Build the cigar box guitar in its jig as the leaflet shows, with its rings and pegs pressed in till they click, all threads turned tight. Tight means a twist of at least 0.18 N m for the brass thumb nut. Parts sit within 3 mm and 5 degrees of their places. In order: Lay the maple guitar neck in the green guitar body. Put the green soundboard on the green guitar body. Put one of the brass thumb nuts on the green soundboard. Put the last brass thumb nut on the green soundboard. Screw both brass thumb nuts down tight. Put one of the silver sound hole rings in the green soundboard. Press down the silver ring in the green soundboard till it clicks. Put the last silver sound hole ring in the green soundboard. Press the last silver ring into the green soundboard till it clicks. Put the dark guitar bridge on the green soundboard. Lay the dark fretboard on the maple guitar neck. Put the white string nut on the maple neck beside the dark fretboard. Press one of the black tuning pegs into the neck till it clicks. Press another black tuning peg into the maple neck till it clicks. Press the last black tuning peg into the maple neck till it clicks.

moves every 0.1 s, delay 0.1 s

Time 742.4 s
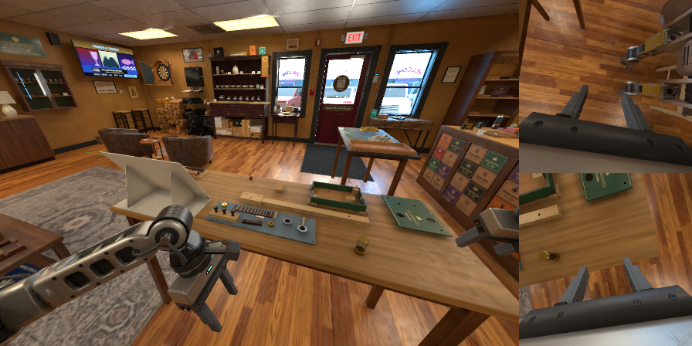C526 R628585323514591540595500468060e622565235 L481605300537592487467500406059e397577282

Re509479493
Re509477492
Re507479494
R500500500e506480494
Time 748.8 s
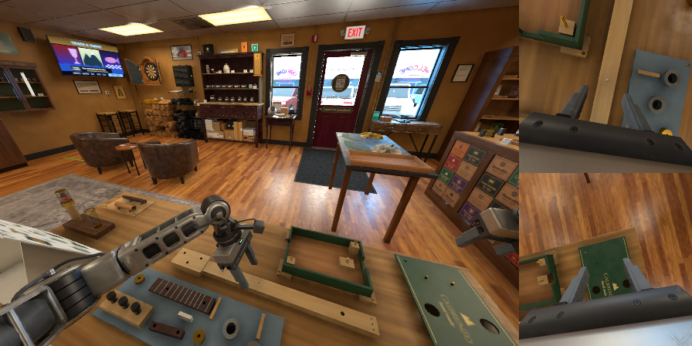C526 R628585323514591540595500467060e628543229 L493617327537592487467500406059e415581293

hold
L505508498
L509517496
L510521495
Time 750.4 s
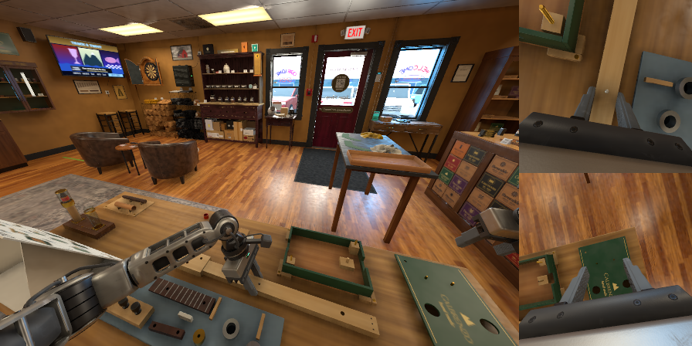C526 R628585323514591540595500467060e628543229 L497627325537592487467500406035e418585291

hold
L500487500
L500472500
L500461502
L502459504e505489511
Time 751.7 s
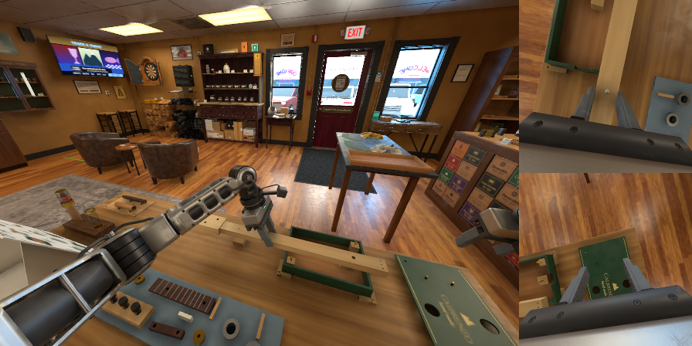C526 R628585323514591540595500467060e628543229 L509604348538592487467500405035e436571306

L515513527501499500500
L508520516
L502516507
hold
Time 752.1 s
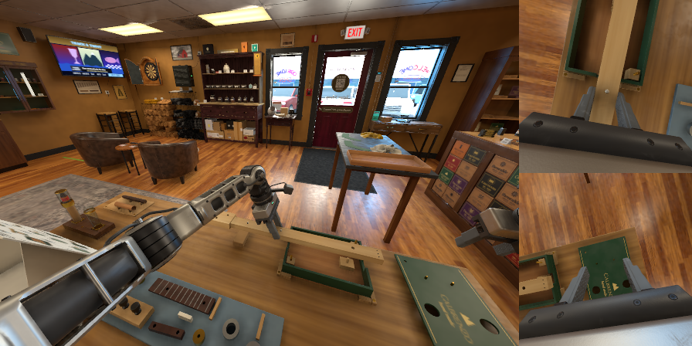C526 R628585323514591540595500467060e628543229 L515610358538592488468500405035e448566309

hold
hold
L500501500501499500500
L500503501502499500500
L500504501503499500500
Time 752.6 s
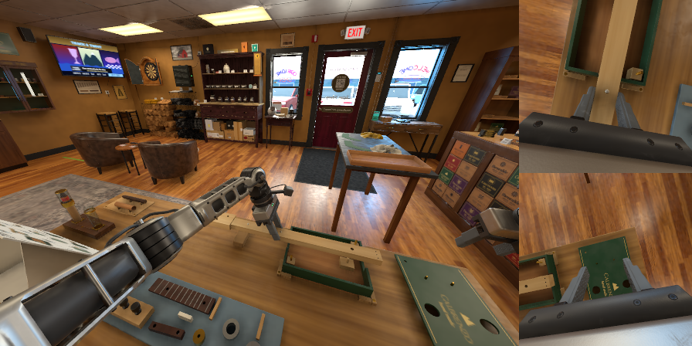C526 R628585323514591540595500467060e628543229 L515611358538592489469501405035e448567308

L499504501503500499500
L499505501503500499500
L500505500503499499500
L500505500504499499500
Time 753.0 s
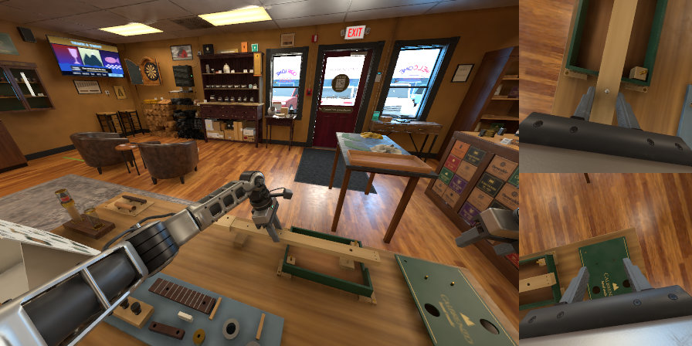C526 R628585323514591540595500467060e628543229 L515613358539592493469506405035e447569308

L500504501507500498500
L499503500509500498500
L500503499506500498500
L500504500
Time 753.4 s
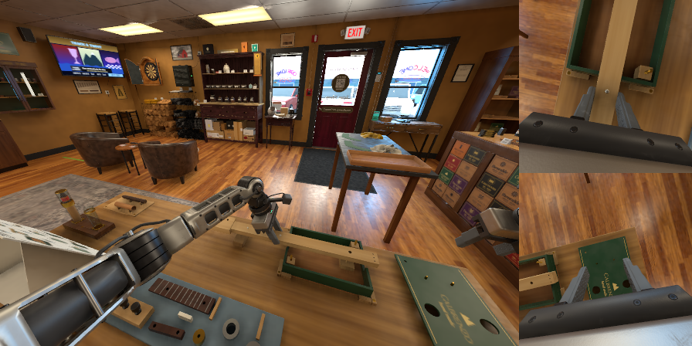C526 R628585323514591540595500467060e628543229 L515615358541591502471515406035e442572306

L500503499
L499501497
L499500498497500502500
L500501499493500503500
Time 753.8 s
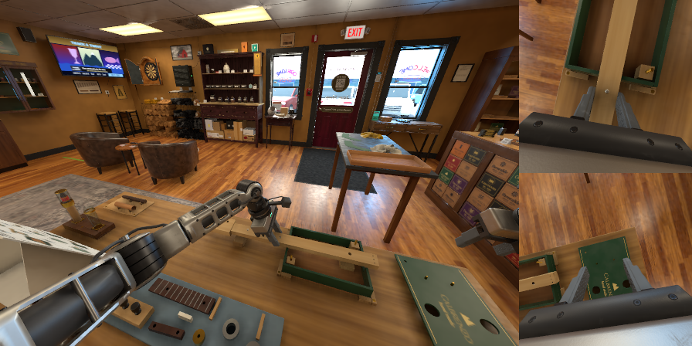C526 R628585323514591540595500467060e628543229 L515617358542591503471517406035e441574305

L501503501492500503500
L500504501492500503500
L499505501494500504500
L500505501496500504500
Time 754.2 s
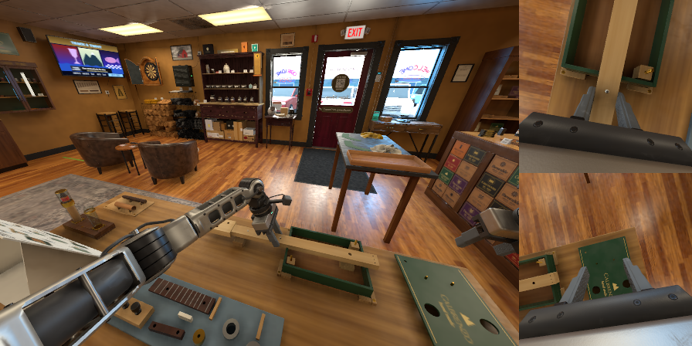C526 R628585323514591540595500467060e628543229 L515618358540591493470505405035e447571307

L500506501498499503500
L500505501
L499507501
L499509501
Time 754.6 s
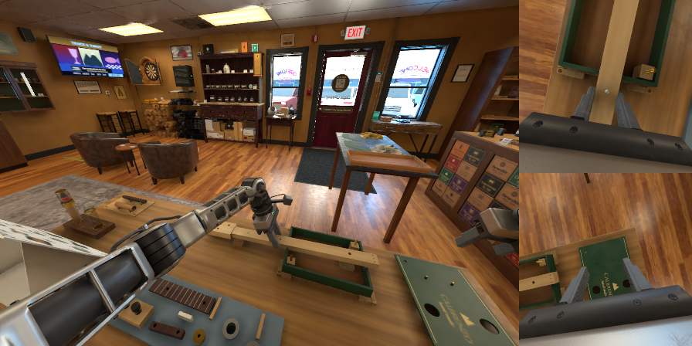C526 R628585323514591540595500467060e628543230 L515620358538592489470501405035e450569308

L500500501500500501500
L500500500
hold
hold
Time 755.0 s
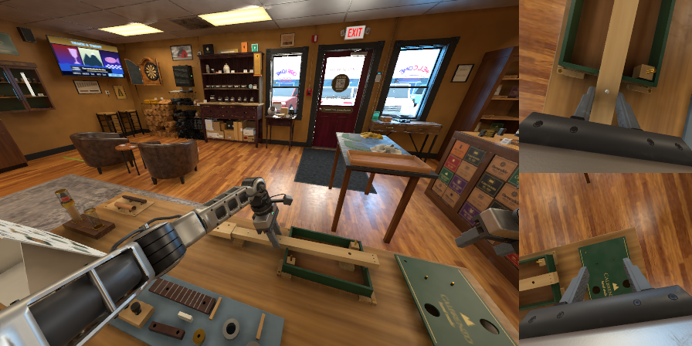C526 R628585323514591540595500467060e628543229 L515619358537592488470500405035e450569307

hold
hold
L499494500
L499489500
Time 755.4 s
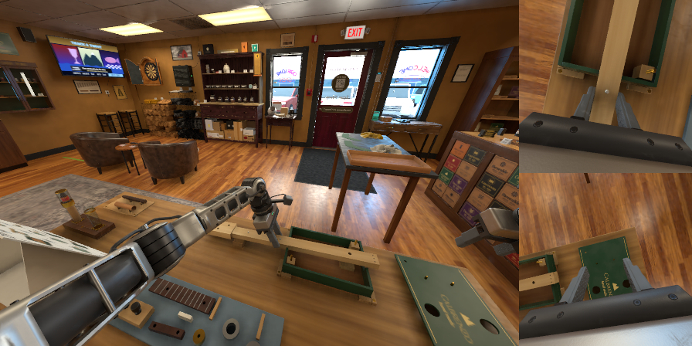C526 R628585323514591540595500467060e628543229 L515619358537592488470500405035e450569307

L500485500
L501485500500501500500
L501485500
L501486500500501499500
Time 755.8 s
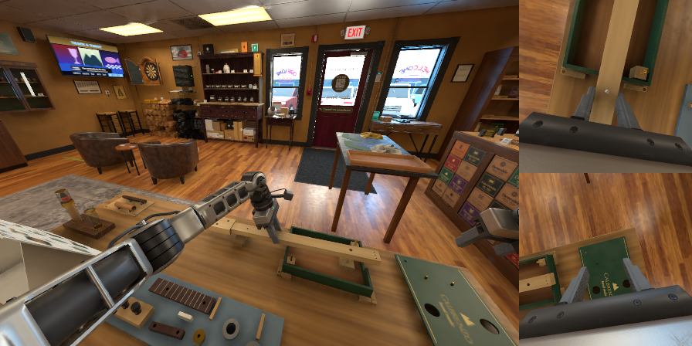C526 R628585323514591540595500467060e628543229 L515614358537592488469500405035e449567308

L500491500
hold
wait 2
L499500500
L499503500503500501500
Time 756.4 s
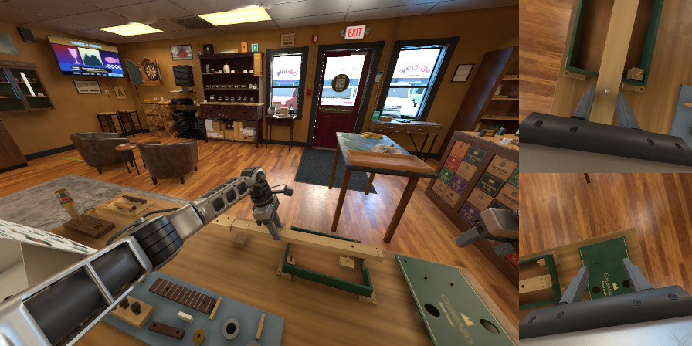C526 R628585323514591540595500467060e628543229 L515611358537592488469500405035e449566309

L499505500505500501500
L499505499505499501500
L499505500505499500500
L499505500505500500500
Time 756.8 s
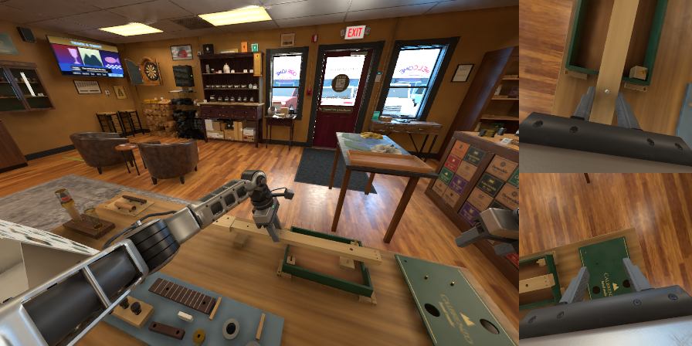C526 R628585323514591540595500467060e628543229 L515613358536593493469505405035e447568308

L499505500507500499500
L500504500509499498500
L500502500506499498500
L500500500502500499500
